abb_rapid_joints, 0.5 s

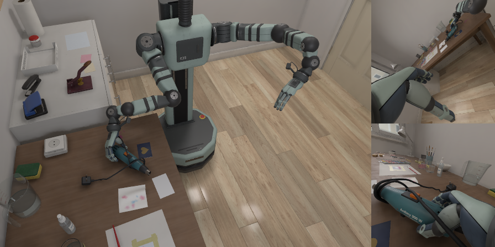R joints 55 -16 -98 111 -26 81 131, 487 -461 23, 55 32 -77, 59 -80 9, 55, tips 13 5 105, 18 72 105, 3 73 105, -10 73 102. L joints 108 49 88 60 71 -40 -131, 581 281 215, 10 -15 -98, -42 89 -18, 81, tips 13 11 103, 18 -89 104, 3 -90 105, -11 -90 102. Torso joints 623. Camera 1254 -400 1025, -64 21 -74, 32 95 0
T_ROB_R: MoveAbsJ [54.8,-16.4,-98.4,110.5,-25.7,80.6,130.9], vmax, fine, tool0;
T_ROB_R: g_MoveTo 54.7;
T_ROB_R: Set_thumb [12.9,5.2,104.5];
T_ROB_R: Set_index [17.8,72.5,105.4];
T_ROB_R: Set_middle [3.1,72.6,105.0];
T_ROB_R: Set_ring [-10.5,73.1,102.0];
T_ROB_L: MoveAbsJ [107.8,49.1,87.9,60.3,70.6,-39.7,-130.8], vmax, fine, tool0;
T_ROB_L: g_MoveTo 80.6;
T_ROB_L: Set_thumb [12.8,10.8,103.1];
T_ROB_L: Set_index [17.6,-89.4,104.1];
T_ROB_L: Set_middle [3.2,-89.8,105.4];
T_ROB_L: Set_ring [-10.7,-90.0,102.2];
Set_torso [623.1];

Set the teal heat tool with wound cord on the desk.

T_ROB_R: MoveAbsJ [52.5,-15.4,-101.5,112.1,-27.3,83.1,132.4], vmax, fine, tool0;
T_ROB_R: g_MoveTo 52.1;
T_ROB_R: Set_thumb [13.1,7.6,104.6];
T_ROB_R: Set_index [17.7,72.6,105.3];
T_ROB_R: Set_middle [3.0,73.0,105.0];
T_ROB_R: Set_ring [-10.5,73.3,102.0];
T_ROB_L: MoveAbsJ [107.8,49.2,88.0,60.5,70.6,-39.6,-130.7], vmax, fine, tool0;
T_ROB_L: Set_thumb [12.9,11.0,103.6];
T_ROB_L: Set_index [17.6,-89.3,104.2];
T_ROB_L: Set_middle [3.3,-89.2,105.3];
T_ROB_L: Set_ring [-10.6,-90.0,102.3];
